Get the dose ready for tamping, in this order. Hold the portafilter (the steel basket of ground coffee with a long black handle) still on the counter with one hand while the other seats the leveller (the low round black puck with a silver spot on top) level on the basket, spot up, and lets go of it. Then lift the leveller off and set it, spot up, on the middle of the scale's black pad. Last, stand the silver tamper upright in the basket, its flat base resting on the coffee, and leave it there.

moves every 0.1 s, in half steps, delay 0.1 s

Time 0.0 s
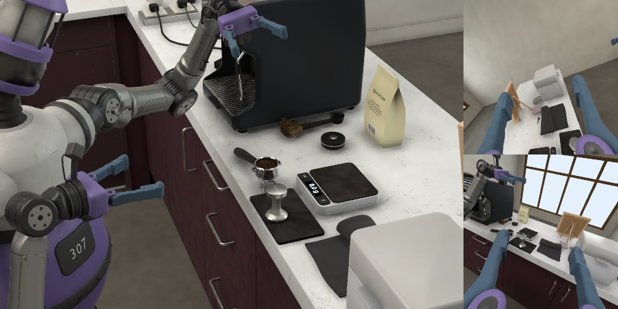C530 R457682551578507562562503422100e401750484 L514657640540507409410519462100e459723715

hold
L499510506502500502500
L499524514509498505500
L499546528515498509500
L496568543523498514500
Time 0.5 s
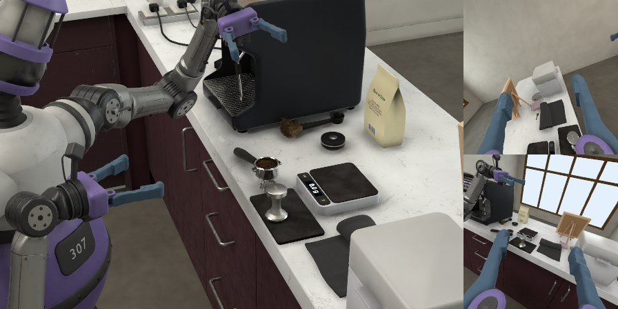C530 R457682551578507562562503422100e401750484 L514661642541512409409518462100e459724715

L495584553528496517500
L495592557530496519500
L494594559532496519500
L494592559532496519500
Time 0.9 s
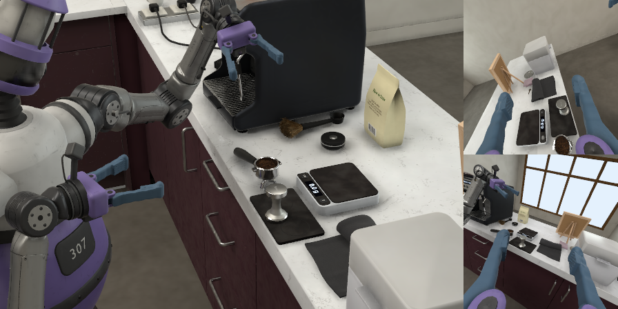C530 R457682551578507562562503422100e401750484 L512680654540535415408514463100e455731714

L494592559532496519500
L494592559532496521500e467508511
L494592559532496521500e452492525
L494592561532496519500e441480534
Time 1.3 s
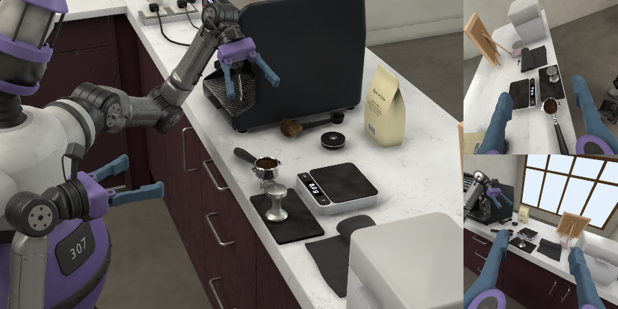C530 R457682551578507562562503422100e401750484 L511701668535560428408509463100e449735714

L494592559532496519500e439472534
L494592559532496519493e443464532
L495592553532496519500e452468525
L496594545532496519478e469480515
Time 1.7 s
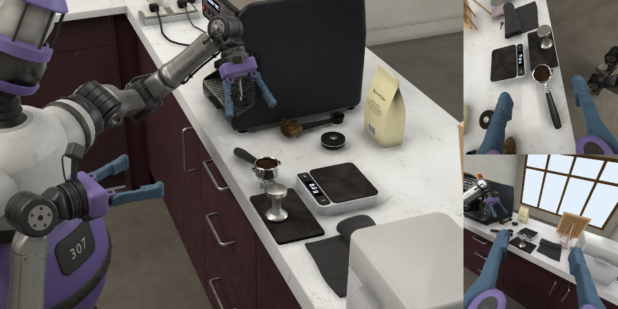C530 R457682551578507562562503422100e401750484 L509722681527580446408505462096e435730721

L499598528532496519500
L503596512530496517491
L504578502525496514500
L504554496517498510500
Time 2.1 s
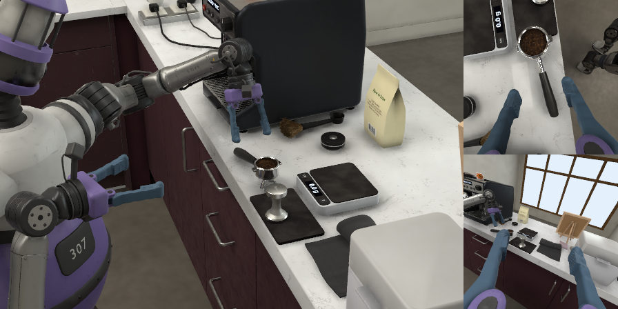C530 R457682551578507562562503421100e401750484 L509743686516593466408501460070e431727724

L501530494509498505500
hold
L500500500
hold
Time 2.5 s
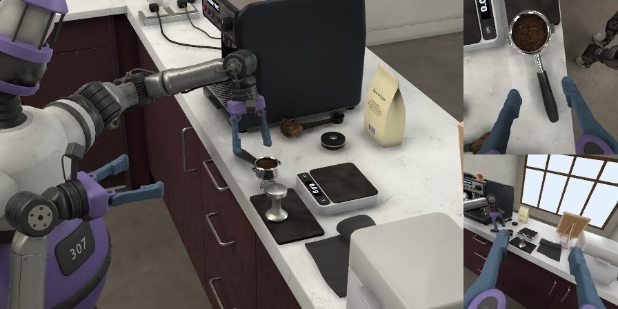C530 R457682551578507562562503421100e401750484 L510749685513595472409500459070e432725724

hold
L500506496
L497514490500500500483
L499526486
L500538484500498500470
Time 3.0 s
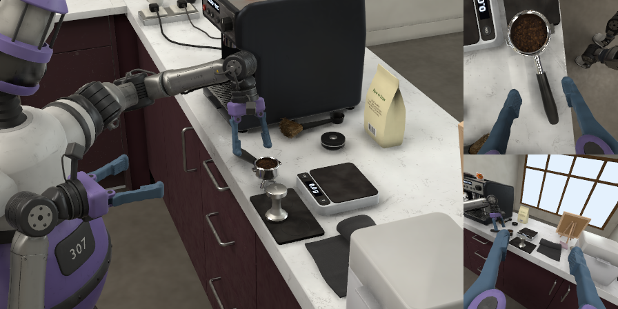C530 R457682551578507562562503421100e401750484 L510750684513595472409500459070e431725724

L501538486
L501530490500500500500
L502518496
hold
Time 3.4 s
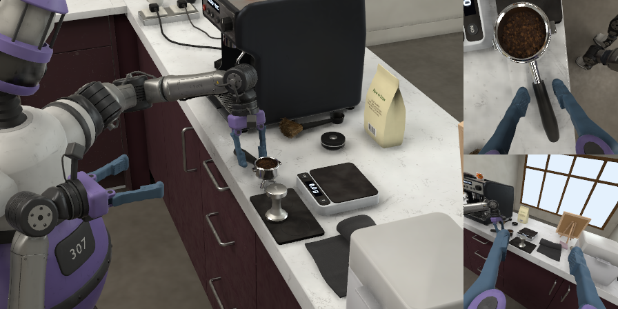C530 R457682551578507562562503421100e401750484 L510758681513595472409500458040e430726724

L500502500
L500500500500500500460
hold
hold
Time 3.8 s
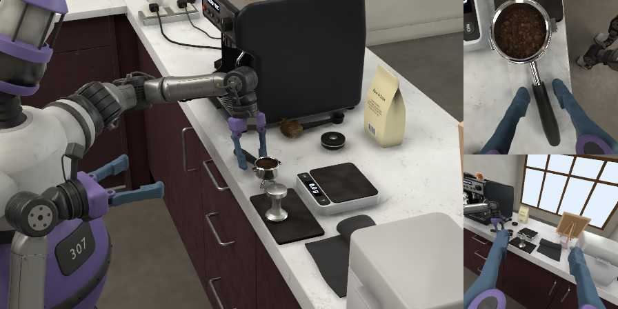C530 R457682551578507562562503421100e401750484 L510759681513595472409500458040e430726724

hold
hold
hold
R500502500 L498500498500498500500
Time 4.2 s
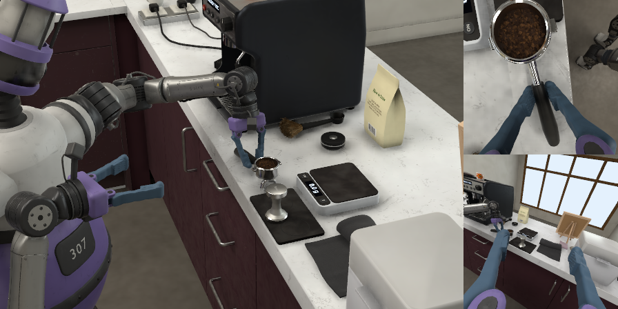C530 R457682551578507562562503421100e401750484 L510759681513595472409500458015e430726724

R503506506 L496498496502492500500
R505512512500498502497 L491496495504484502500
R508522521 L487496491502474502500
R511532529500496504493 L483496488500468500500e482504500
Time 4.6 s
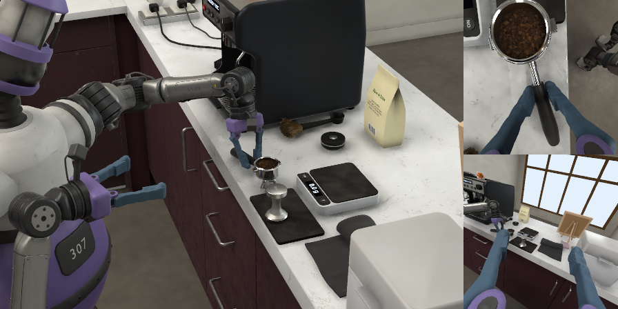C530 R458684553578508563562503422100e401751485 L508758680514596475413500450015e429727724

R514542537501494506500 L481498486500466500500
R518548542501494506497 L483498486500464500500
R518550544500494504500 L484498483500464500500
R518552544501494506496 L484498481500464500500
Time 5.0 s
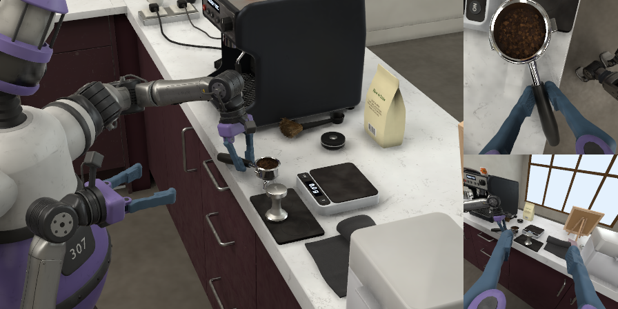C530 R462694562575510566565506425090e399756490 L505758677521596480430501428015e425728724

R518552544501496506500 L484498481498464500500
R517550547501496506497 L486498481498466500500
R517550547501494506500 L488498479498466500500
R518550544501494506497 L490498479500464500500
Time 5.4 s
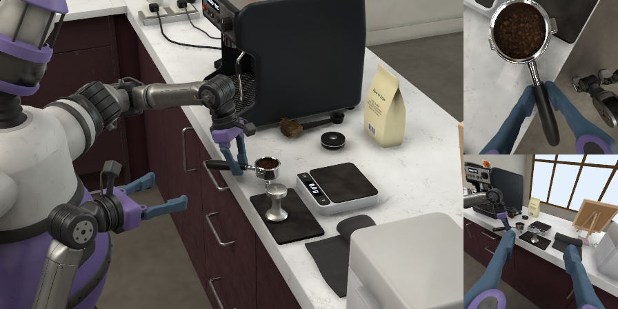C530 R466705572572513569568509427083e397762498 L501758673526596487453500412015e424730723

R518550544501494506500 L492498479500464500500
R518550544501494506496 L494498478498464500500
R516550545501494506500 L494498477498464500500
R518550544501494506497 L496498476500466500500
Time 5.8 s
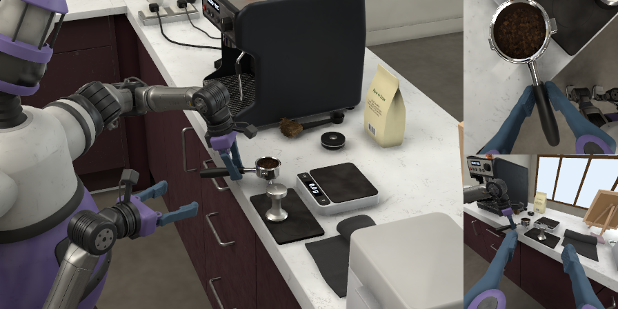C530 R470716582568516572571513431076e394766504 L500758668528596494480500402015e427730723

R518550544501494506500 L498498476500466500500e535478505
R518550544500494504496 L498498476498464500500
R516550545500494504500 L500498478498464500500
R516550545501494506497 L502498478498464500500
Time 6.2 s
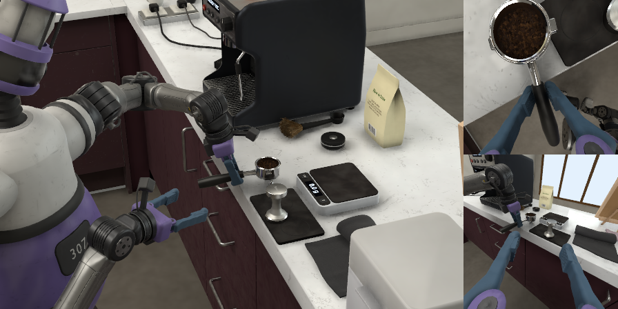C530 R474728593563518575573516434069e394769509 L499758663529596503508500400015e435725723

R518550544501494506500 L504498478500464500500
R520550544501496506496 L506498477500464500500
R521548546501496506500 L508498477498464500500
R521546546501494506497 L508498477498464498500
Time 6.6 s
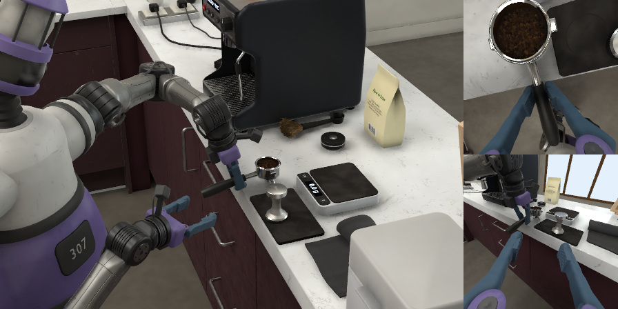C530 R479739603560521578575519437062e394770515 L500758658526596511535501406015e447717723

R521544548501494506500e522492518 L510498479500464498500
R523542550501494506496e528488515 L512498479500464500500
R527540550501494506500e533484513 L512496481500464500500
R527536548501496506500e543476504 L512498481500466498500
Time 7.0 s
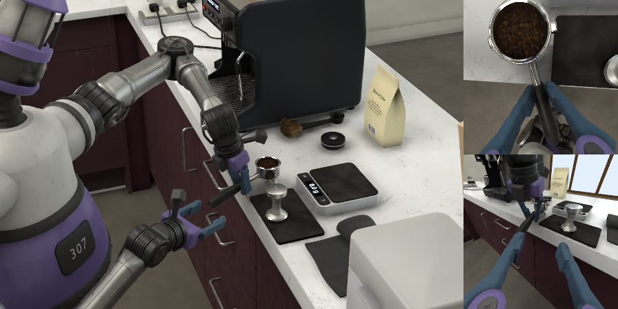C530 R484749614555523581577523441055e399769520 L503758653522596518560501420015e461699719

R524530542498496504500e544470498 L516500480502466496500e546430457
R519522534500496502497e540472498 L514500483502466496500e542444456
R514514523500498502500e530478497 L511500489504476496500e531460465
R507508513e520484498 L507500493504486496500
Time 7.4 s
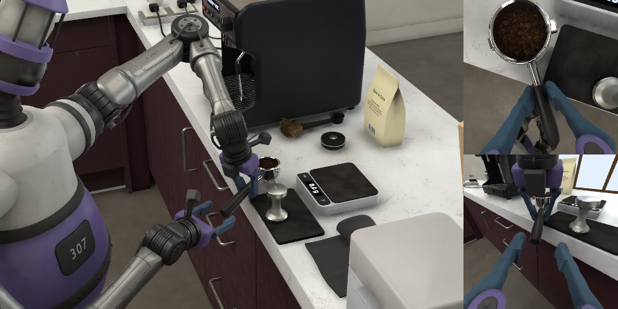C530 R489755623552525582578525443052e408763520 L506759649518595524578500438015e472682709

R503502508e510492499
Re504498500 L500498500500498498500
hold
hold
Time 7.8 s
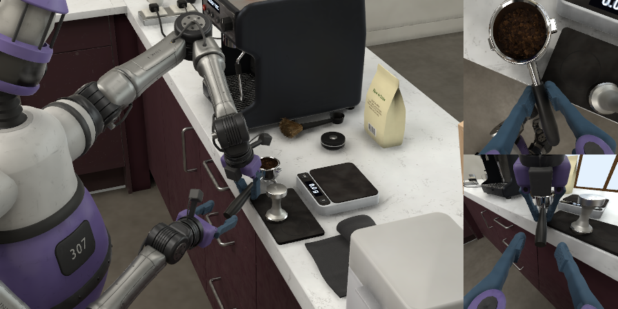C530 R490756624551525582578526443052e410761520 L507759649519595526581500442015e474679707

R500500498 L500498500
hold
L500496500
hold
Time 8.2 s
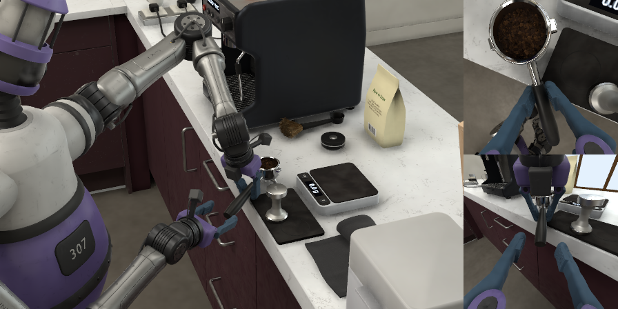C530 R490756624551525582578526443052e410761520 L507759649519595526581500442015e474679707

hold
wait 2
Re515484485
Re524474476
R505502506
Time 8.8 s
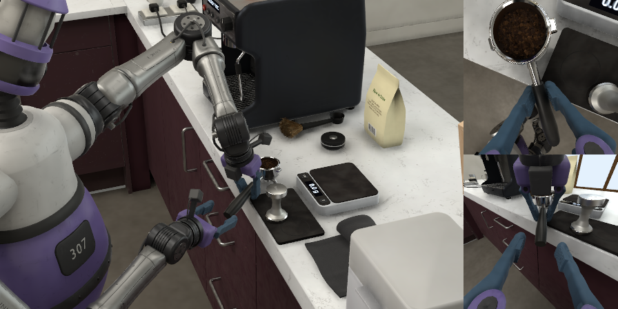C530 R490756624552525582578526443052e412759518 L507759649519595525581500442015e474679707

R512506519
R512506521
Re516486500
Re519478484
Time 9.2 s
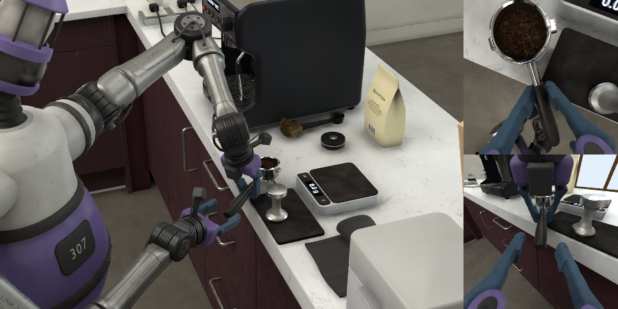C530 R492757627551525582578526443052e415757520 L507759649519595526581500442015e474679707

R507502511500500500496
R524510538e527476530
R533514549500498500490e533474545
R526514540e522482540
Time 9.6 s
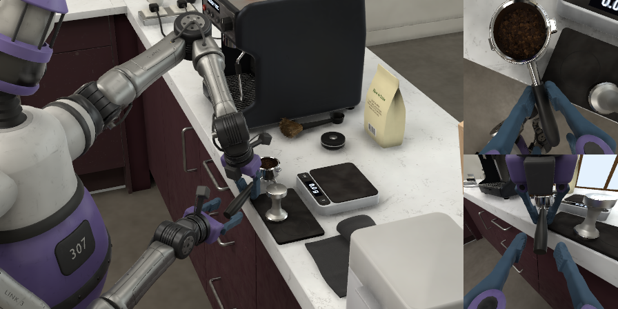C530 R494758631551525582578526443048e420752521 L507759649519595526581500442015e474679707

R514508525e513490527
Re505496512
hold
R500500500
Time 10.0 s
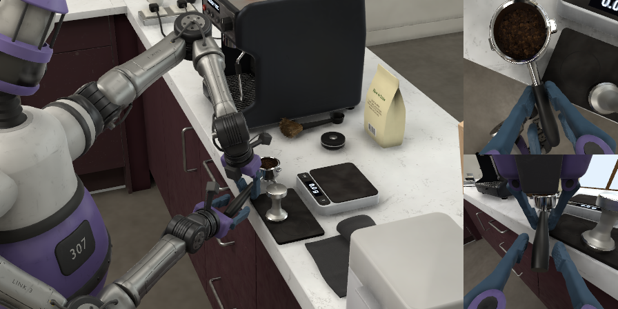C530 R498760638551525583579526444042e423749527 L507759649519595526581500442015e474679707

R500500500500502500460
R500500500500502500460
R500500500500500500460
R500500500500500500466
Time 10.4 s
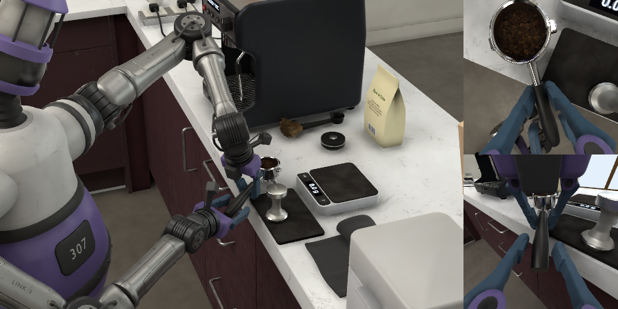C530 R498760637551525582578526443034e423750528 L507759649519595526581500442015e474679707

hold
hold
L498498500502500500525
hold
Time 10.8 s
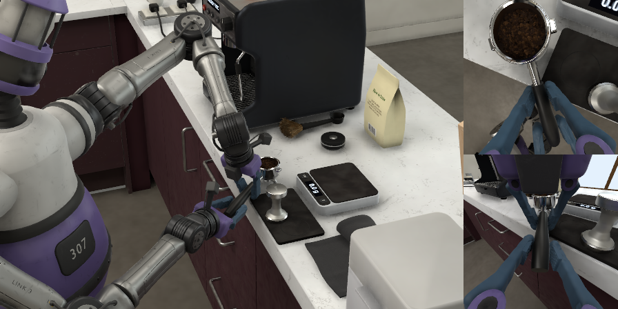C530 R498760638551525582578526443025e423750528 L507759649519595526581500442015e474679707

hold
hold
L500492500
L500478500500502500500
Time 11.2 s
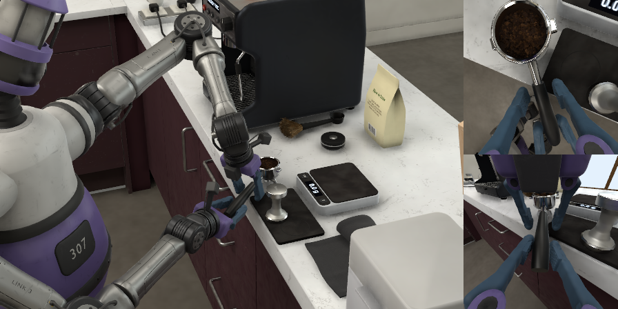C530 R498760638551525582578526443025e423750528 L507759649519595526581500442040e474679706

L502456500500504500507
L502430500500508500500
L513420513500512500516
L534432539500516500500
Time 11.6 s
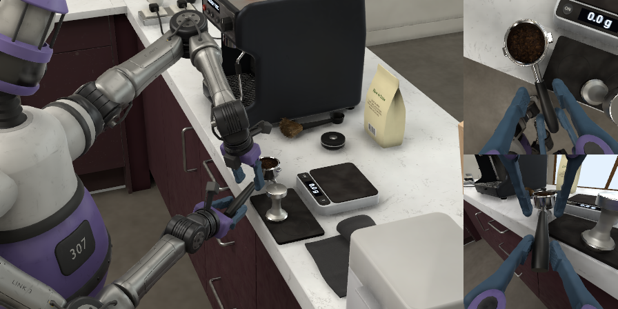C530 R498760638551525582578526443025e423750528 L507749649520595526579500439046e471678709

L552456559500518500507
L561482572502518500500
L568498578502518500507
L570502580502518500500
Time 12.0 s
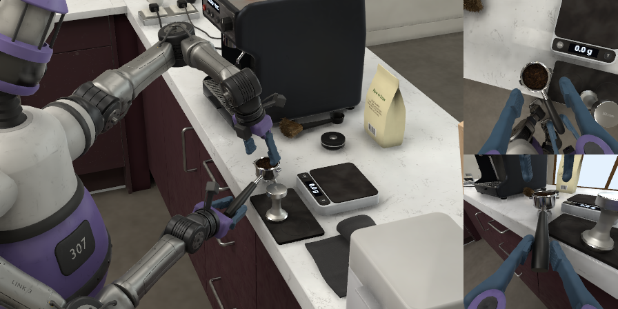C530 R498760637551525582578526443025e423750527 L517738661523595522570499429063e463691717

L570502580504518498507
L570500580504518498500e488532505
L570500580502518498507e490514505
L568502580502518498500e498506500
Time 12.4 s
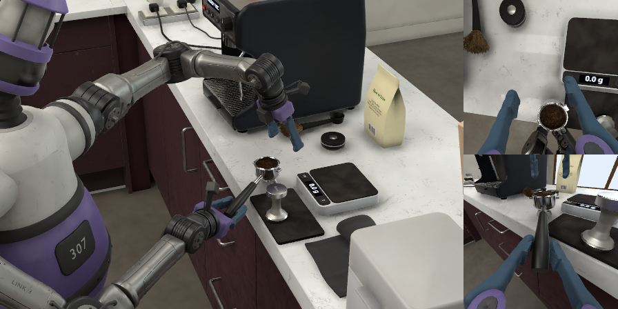C530 R498760637551525582578526443025e423750527 L532738678526595519560500420077e459702719

L568502580502518498507e500500500
L570500580502518498500e506482497
L570504580502520498506
L572508577502520498500
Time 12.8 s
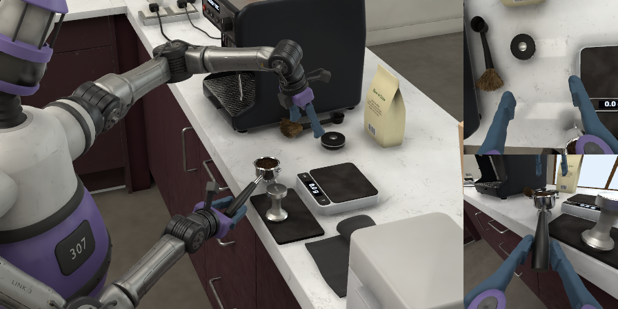C530 R498760637551525582578526443025e423750527 L547738695529595515548499412091e460701719

L569522570504518498503
L564538558504518498500
L552548543502516498500e533464471
L535542525502510496500
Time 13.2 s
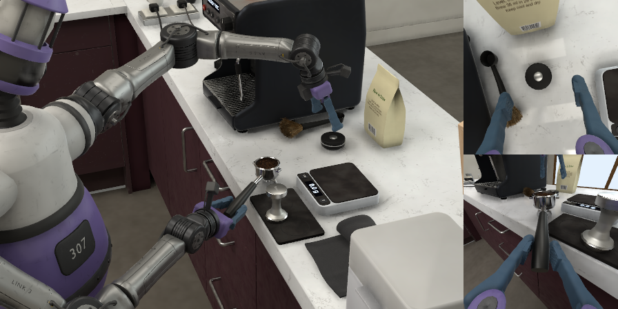C530 R498760637551525582578526443025e423750527 L562743710531595511534500406100e466687715

L519530510502506496500
hold
hold
L500500500500500500500
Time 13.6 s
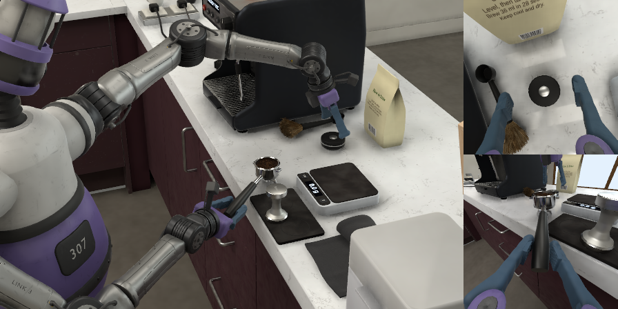C530 R498760637551525582578526443025e423750528 L567749713533594510529500404100e470686712

hold
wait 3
L500502502
hold
L500502500
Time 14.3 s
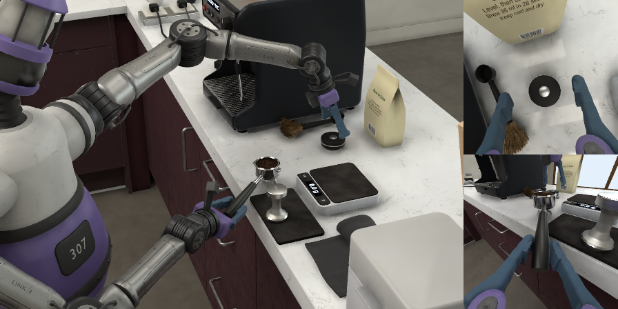C530 R498760637551525582578526443025e423750528 L567750714533594510529500404100e470686712

hold
hold
L498510498
L496522496500500500492
L496536496
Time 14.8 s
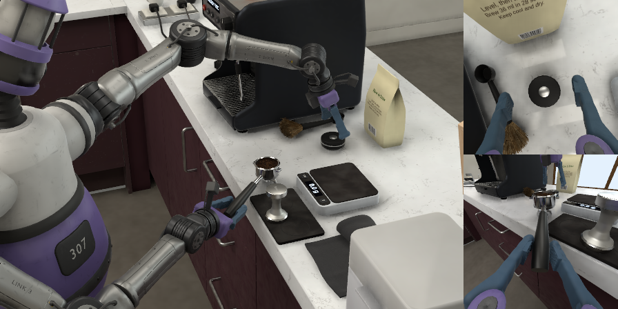C530 R498760637551525582578526443025e423750528 L567751713533594510529500404100e470686712

L496546496500500500484
L498540496
L498528498
L500514500
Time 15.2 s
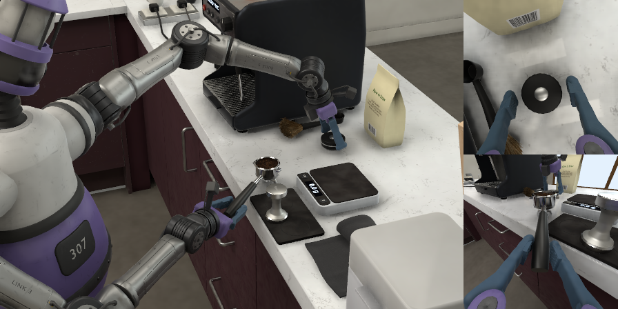C530 R498760637551525582578526443025e423750528 L566759712533594510529500404084e470687711

hold
hold
L500498500500500500460
L500500500500500500460
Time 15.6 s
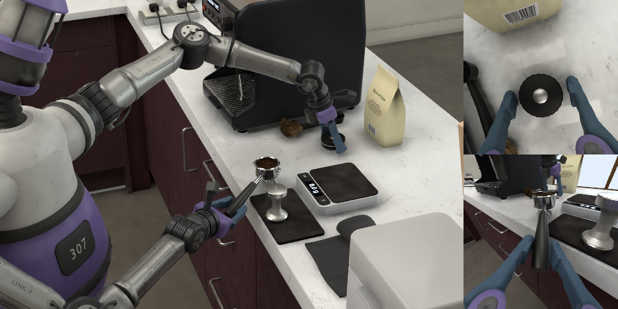C530 R498760637551525582578526443025e423750528 L566761712533594510529500404084e471687711

L500500500500500500460
L500500500500500500460
L500500500500500500460
L500500500500500500490
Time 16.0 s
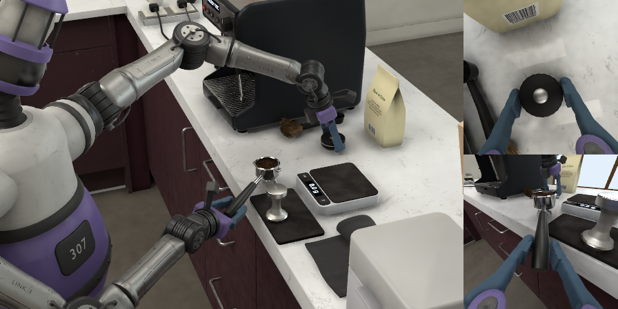C530 R498760637551525582578526443025e423750528 L566761712533594510529500404064e471687711

L500496500500500500490
L500484500500500500490
L500466498
L495440490
L488422477500502500500
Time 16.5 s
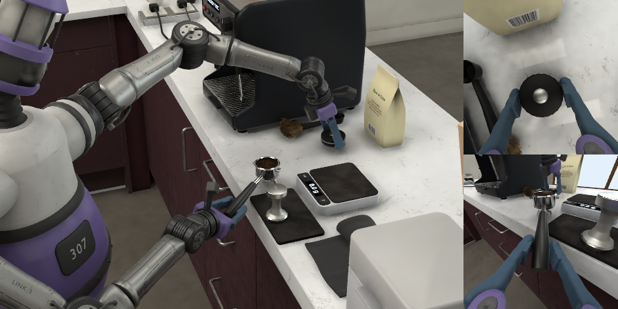C530 R498760637551525582578526443025e423750527 L566758712533594510529500404064e470687712

L473430454500504500500
L461448431500506500500
L454470418500506500500
L451484410500506502500
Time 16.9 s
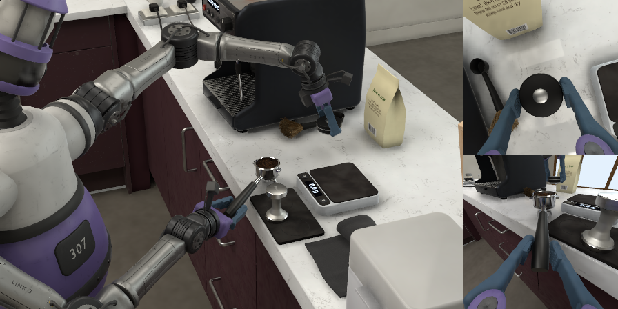C530 R498760637551525582578526443025e423750528 L561743703534594509526500404064e464690716

L451490408498508502500
L451490410498508500500
L451490414498506500500
L456490420500506502500
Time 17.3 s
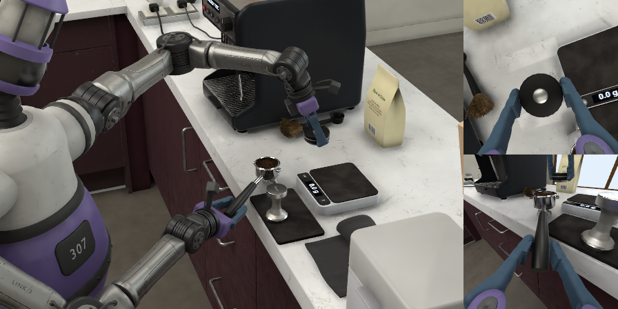C530 R498760637551525582578526443025e423750528 L550741683534594507521500402064e462695718

L466494441500506502500
L478498464
L488498481
Le504504500
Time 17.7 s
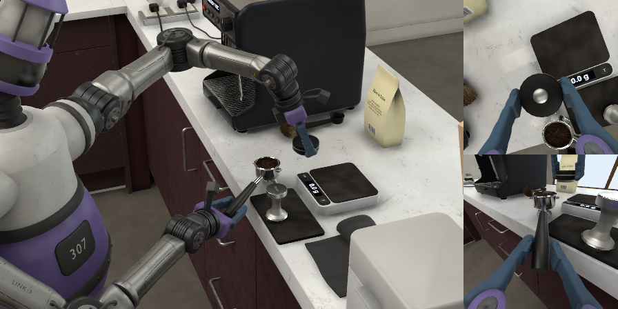C530 R498760637551525582578526443025e423750528 L543739670534594507518500402064e463692718

hold
L500500500
hold
hold
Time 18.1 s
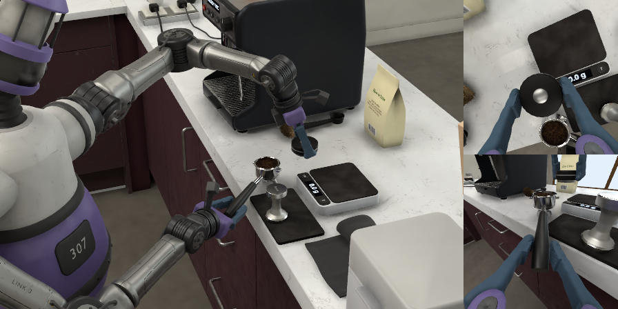C530 R498760637551525582578526443025e423750528 L542739669533594506518500402064e463692717

L486500497500502502500
L469500493498502504500
L445500489499500508500
L424502487499498512500
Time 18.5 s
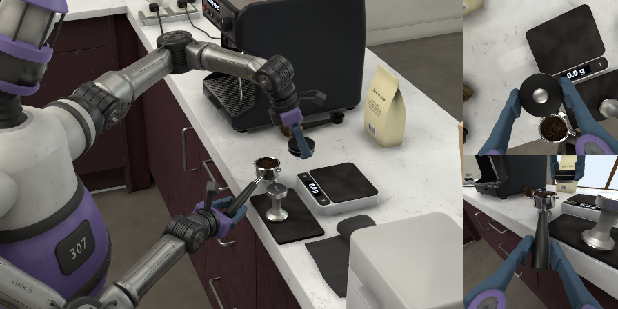C530 R498760637551525582578526443025e423750528 L539739668532594505517500401064e462695718

L418504486497500514500
L422506485498500516500
L447514489
L473520495501500506500
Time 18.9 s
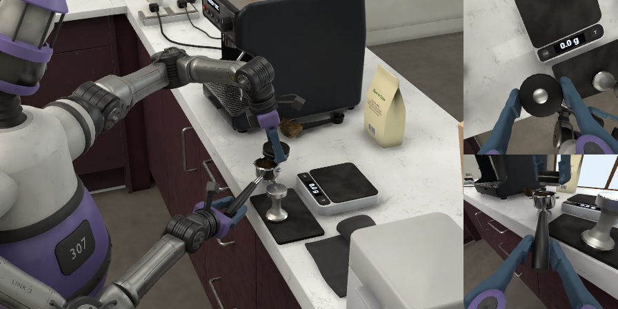C530 R498760637551525582578526443025e423750528 L522740665523597504517500402064e457708720

L490516499
L498510500
L502506500
L502504500
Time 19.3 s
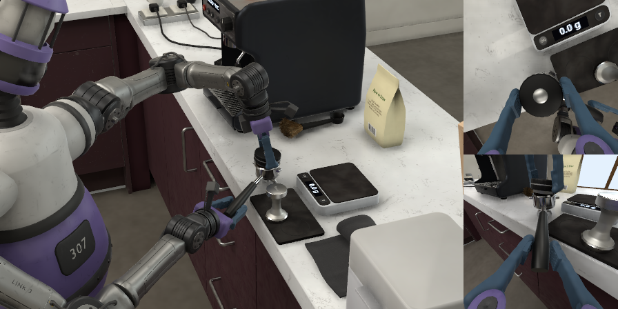C530 R498760637551525582578526443025e423750528 L519744664521598504517500402064e456710720

L500504500501500492500
L498506500503500486500
L496506500502500484500
L496506498502500484500
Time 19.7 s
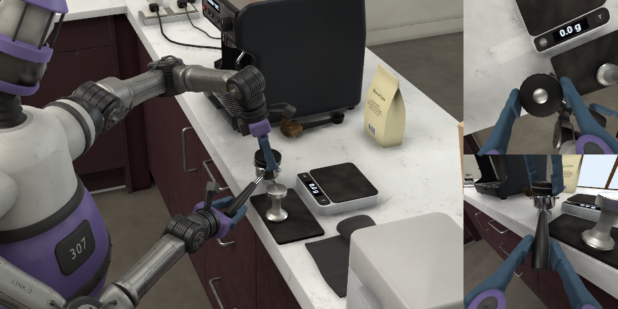C530 R498760637551525582578526443025e423750528 L519745664526596505517500402064e454714720

hold
L498502500500500498500
hold
hold
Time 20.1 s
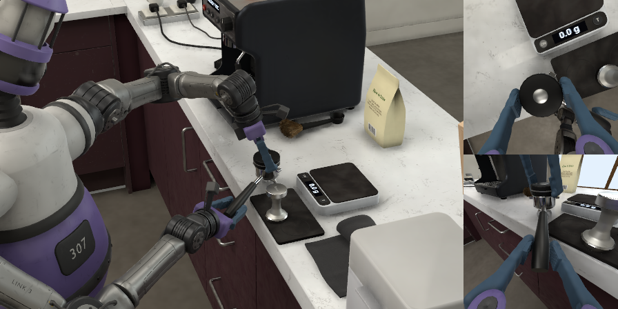C530 R498760637551525582578526443025e423750528 L519746664534594506517500402064e452718720

R500500500500500500500 L500498500
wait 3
L500500500500500500516
hold
hold
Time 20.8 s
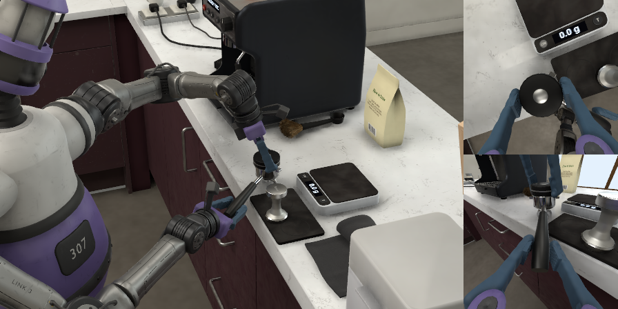C530 R498760637551525582578526443025e423750528 L519746664534594506517500402064e452718720

hold
hold
hold
L500502500500500500506
